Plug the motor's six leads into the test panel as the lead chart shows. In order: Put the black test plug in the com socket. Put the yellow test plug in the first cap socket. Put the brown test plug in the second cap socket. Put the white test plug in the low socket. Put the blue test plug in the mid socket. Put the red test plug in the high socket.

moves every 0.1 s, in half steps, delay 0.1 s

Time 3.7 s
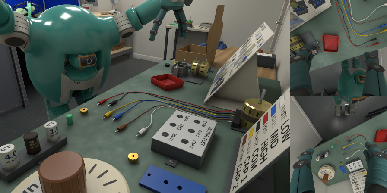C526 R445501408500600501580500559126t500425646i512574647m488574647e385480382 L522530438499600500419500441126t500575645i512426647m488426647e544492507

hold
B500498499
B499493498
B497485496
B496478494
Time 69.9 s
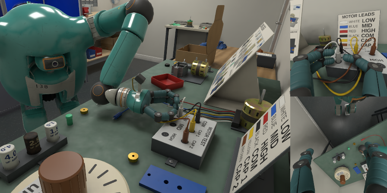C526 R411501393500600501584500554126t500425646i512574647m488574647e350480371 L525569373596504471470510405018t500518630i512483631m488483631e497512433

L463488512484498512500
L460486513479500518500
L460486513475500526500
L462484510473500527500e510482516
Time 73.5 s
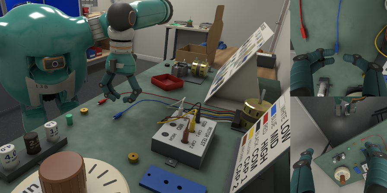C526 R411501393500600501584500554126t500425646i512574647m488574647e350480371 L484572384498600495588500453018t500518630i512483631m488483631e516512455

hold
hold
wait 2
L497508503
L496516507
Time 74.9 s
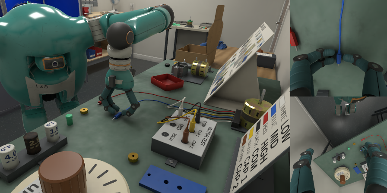C526 R411501393500600501584500554126t500425646i512574647m488574647e350480371 L483584386498600496588500453018t500518630i512483631m488483631e517517455

L500510500
hold
Li500499501
Lt500496500i500503501m500504500
Lt500495500i500504501m500505500
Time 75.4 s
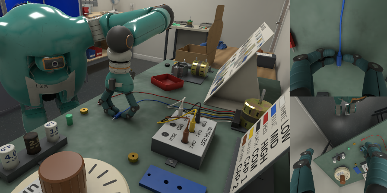C526 R411501393500600501584500554126t500425646i512574647m488574647e350480371 L483585386498600496588500453017t500518629i512484630m488484631e518517455

Lt500495500m500505500
Lt500496500i500504501m500505500
Lt500502500i500504501m500501500
Li500504501
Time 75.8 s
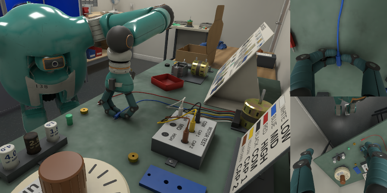C526 R411501393500600501584500554126t500425646i512574647m488574647e350480371 L483585386498600495588500452008t500514630i512489630m488488631e518517455

Lt500499499i500499500m500502499
Lt500496498i500499499m500503498
Lt500494497i500500499m500504498
Li500502499m500504498
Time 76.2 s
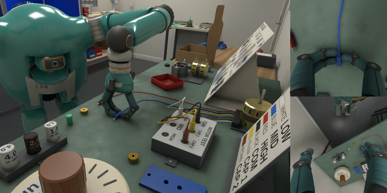C526 R411501393500600501584500554126t500425646i512574647m488574647e350480371 L483585386498600495588500453008t500514629i512489629m488489630e518517455

hold
Lt500496498m500504498
hold
hold
L500494500t500492496i500506498m500507497
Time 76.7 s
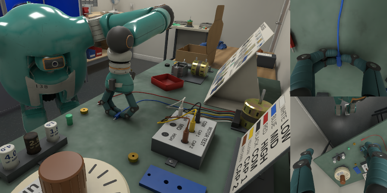C526 R411501393500600501584500554126t500425646i512574647m488574647e350480371 L483585386498600496588500453007t500513629i512490629m488489630e518517455

L501484498t500487492i500510495m500511494
L501468498t500486491i500511494m500513493
L501458498500500497500t500486491
L504454495502506491500
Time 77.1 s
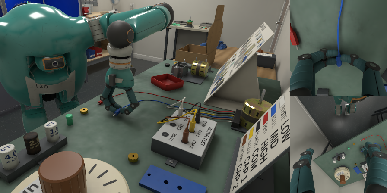C526 R411501393500600501584500554126t500425646i512574647m488574647e350480371 L484579386499600495588499453005t500512628i512491629m488490630e517515456

L505456494505514486500
L507460492506520478500t500486491i500511494m500513493
L508466491507522474500
L509472489508522473500
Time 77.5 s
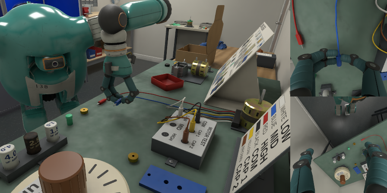C526 R411501393500600501584500554126t500425646i512574647m488574647e350480371 L486571384513599498580489441005t500512628i512491629m488490630e513509451

L511474488507522471500
L512476486507522471500
L512480489507522471500
L512484489508522470500
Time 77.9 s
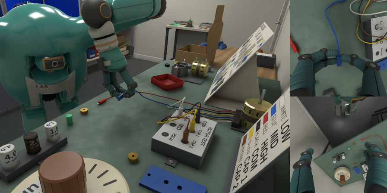C526 R411501393500600501584500554126t500425646i512574647m488574647e350480371 L489566382534594499565476428005t500512628i512491629m488490630e507506446

L513484488508522470500
L515486486508520470500
L517486486508520470500
L517488486508520470500
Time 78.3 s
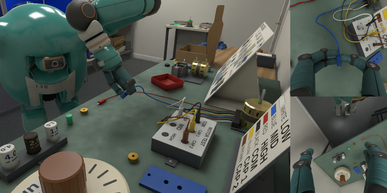C526 R411501393500600501584500554126t500425646i512574647m488574647e350480371 L493562379554584498546468417005t500512628i512491629m488490630e502503442

L517488486508520470500e476486485
L517490486511518470500e476488485
L519492487511518470500e478494483
L520494486511516470500
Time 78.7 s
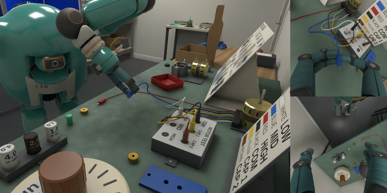C526 R411501393500600501584500554126t500425646i512574647m488574647e350480371 L497560376571570494526466409005t500512628i512491629m488490630e497501439

L522494484511516470500
L522494484511516470500
L523496486514516469500
L524498484514516469500
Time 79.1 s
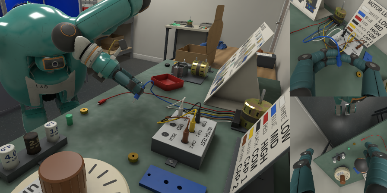C526 R411501393500600501584500554126t500425646i512574647m488574647e350480371 L502558372584553490507471405005t500512628i512491629m488490630e493501435

L526498483514516469500
L526500483516516469500
L527500484516514469500
L527502484515514471500
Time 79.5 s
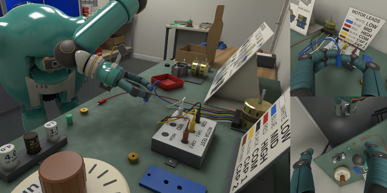C526 R411501393500600501584500554126t500425646i512574647m488574647e350480371 L509558368593533485490482402005t500512628i512491629m488490630e490503432

L529504485517514472500
L529504485518514470500
L530506484519514472500
L533510484519514472500
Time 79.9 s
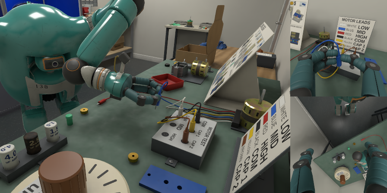C526 R411501393500600501584500554126t500425646i512574647m488574647e350480371 L515558365596515478478499403005t500512628i512491629m488490630e489505430

L534512485518514473500
L533516486513510482500
L532518488507506492500
L522518493503502497500
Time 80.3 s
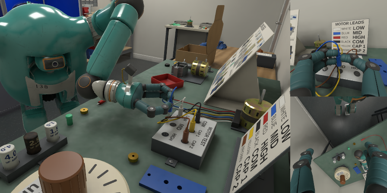C526 R411501393500600501584500554126t500425646i512574647m488574647e350480371 L522561361596504471471512405005t500512628i512491629m488490630e489509429

L510516498
L501510498
hold
hold
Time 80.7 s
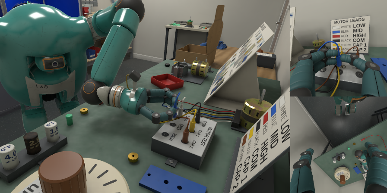C526 R411501393500600501584500554126t500425646i512574647m488574647e350480371 L524564361596504471471512405005t500512628i512491629m488490630e489511428

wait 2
L500502497497500500500
L500504494496500502500
L500510494
L500512500
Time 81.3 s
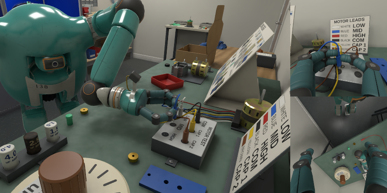C526 R411501393500600501584500554126t500425646i512574647m488574647e350480371 L524565360596504471471510405005t500512628i512491629m488490630e489512428

L502508507
L504504514
L505500518e502490504
L505500518
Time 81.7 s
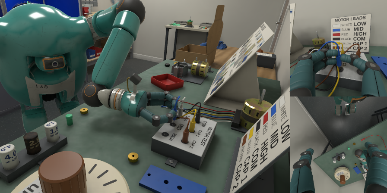C526 R411501393500600501584500554126t500425646i512574647m488574647e350480371 L524566363596504471471510405005t500512628i512491629m488490630e490511428

L505500518
L507500517
L502498501
L496494486
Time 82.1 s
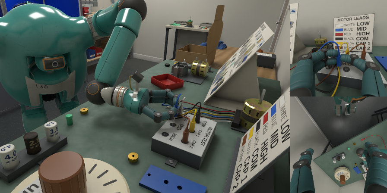C526 R411501393500600501584500554126t500425646i512574647m488574647e350480371 L525566365596504471471510405005t500512628i512491629m488490630e491510429

L493492481
L495492482
L496492486
L497496492
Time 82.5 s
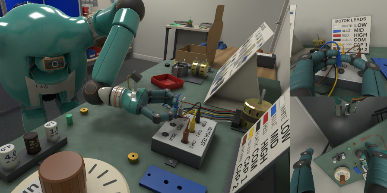C526 R411501393500600501584500554126t500425646i512574647m488574647e350480371 L524564361596504471471511405005t500512628i512491629m488490630e489510428

hold
hold
L500500500
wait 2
L500502500
L500508500
L500510500
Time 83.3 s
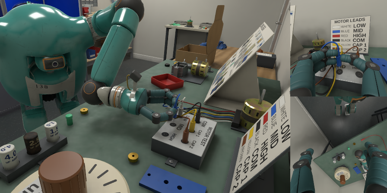C526 R411501393500600501584500554126t500425646i512574647m488574647e350480371 L524564361596504471471510405005t500512628i512491629m488490630e489511428

L500510500
L500510500
L500510500
L500510500
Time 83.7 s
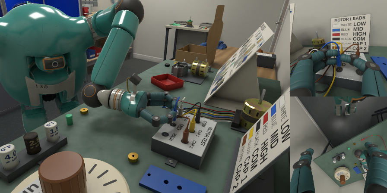C526 R411501393500600501584500554126t500425646i512574647m488574647e350480371 L524566361596504471471510405005t500512628i512491629m488490630e489512427

L500510500
L500508500
hold
hold
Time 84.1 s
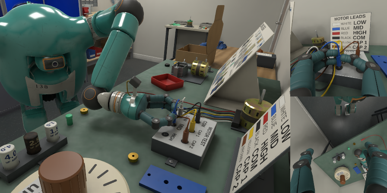C526 R411501393500600501584500554126t500425646i512574647m488574647e350480371 L524568361596504471471510405005t500512628i512491629m488490630e489513427

hold
L500508500
L500512500
L500514500
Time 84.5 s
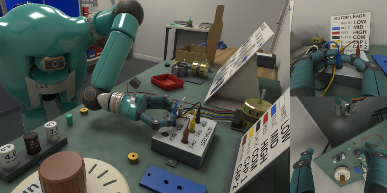C526 R411501394500600501584500554126t500425646i512574647m488574647e350480371 L524568361596504471471510405005t500512628i512491629m488490630e489514427

L500518500500500500500
L500520500
L500522500
hold
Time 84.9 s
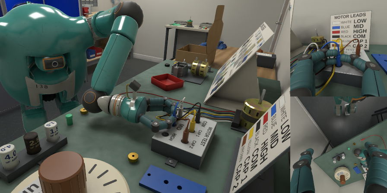C526 R411501394500600501584500554126t500425646i512574647m488574647e350480371 L524570361596503472472510405005t500512628i512491629m488489630e489516426

L500516500
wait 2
L500508500
L500502500
L500500500
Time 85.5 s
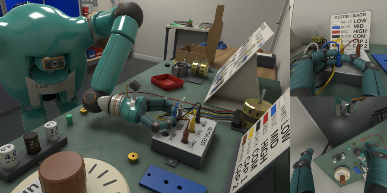C526 R411501393500600501584500554126t500425646i512574647m488574647e350480371 L524570361596503471471510405005t500512628i512491629m488489630e489515426

L500500500
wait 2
Lt500487492i500509495m500512494
Lt500495496i500503498m500505497
Lt500503500i500495501m500497500
Lt500506501i500492501m500494500
Lt500506501i500492501m500493500
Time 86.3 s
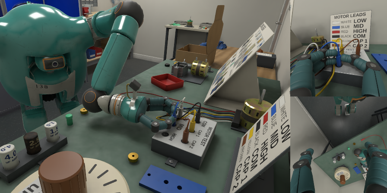C526 R411501393500600501584500554126t500425646i512574647m488574647e350480371 L524570361596504471471510405011t500515629i512487630m488487630e489515426

Lt500505501i500495501m500494500
Lt500502500
L500498500i500500501m500497500
Lt500499500
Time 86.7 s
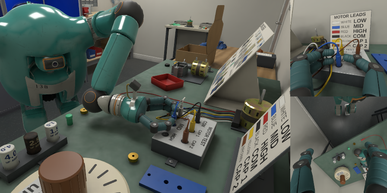C526 R411501393500600501584500554126t500425646i512574647m488574647e350480371 L524570361596504471471510405020t500519629i512483631m488482630e489515426

L500500500m500499500
hold
Li500500499m500501500
Lm500501501
hold
Lm500501501
L497500500m500501500
L493500502m500501500
